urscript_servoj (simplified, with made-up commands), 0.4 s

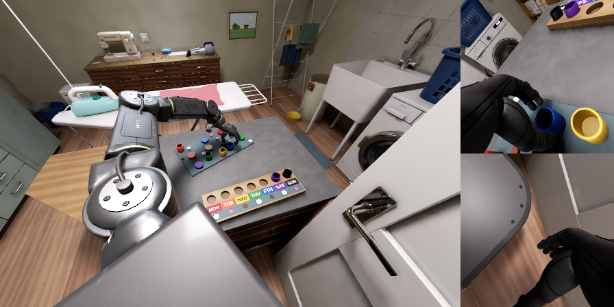R joints 1 15 -109 22 -35 -18 141, 42 -261 355, -49 -8 -87, 87 -2 -49, 81, tips 13 -10 103, 18 89 104, 3 90 105, -11 90 102, -24 88 86. L joints 84 77 -111 72 137 -46 -73, 486 487 833, -1 0 -100, -73 69 1, 42, tips 12 -12 104, 20 -66 105, 5 -66 105, -8 -34 55, -18 -33 50. Torso joints 692. Base. Head 48 47. Camera 105 61 1362, 46 51 -73, 74 -67 0
right: servoj([0.0122, 0.2536, -1.8988, 0.3799, -0.6120, -0.3104, 2.4665])
right: rq_move(0)
right: set_thumb([0.013, -0.010, 0.103])
right: set_index([0.018, 0.089, 0.104])
right: set_middle([0.003, 0.090, 0.105])
right: set_ring([-0.011, 0.090, 0.102])
right: set_little([-0.024, 0.088, 0.086])
left: servoj([1.4744, 1.3435, -1.9367, 1.2574, 2.3853, -0.8071, -1.2711])
left: rq_move(123)
left: set_thumb([0.012, -0.012, 0.104])
left: set_index([0.020, -0.066, 0.105])
left: set_middle([0.005, -0.066, 0.105])
left: set_ring([-0.008, -0.034, 0.055])
left: set_little([-0.018, -0.033, 0.050])
set_torso([0.692])
set_base([0.000, 0.000, 0.0000])
set_head([0.8399, 0.8167])

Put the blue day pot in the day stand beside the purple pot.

left: servoj([1.4269, 1.3233, -1.9291, 1.2309, 2.4232, -0.7839, -1.3132])
left: rq_move(161)
left: set_thumb([0.012, -0.018, 0.104])
left: set_index([0.020, -0.061, 0.105])
left: set_middle([0.005, -0.061, 0.105])
set_base([0.000, 0.000, -0.0001])
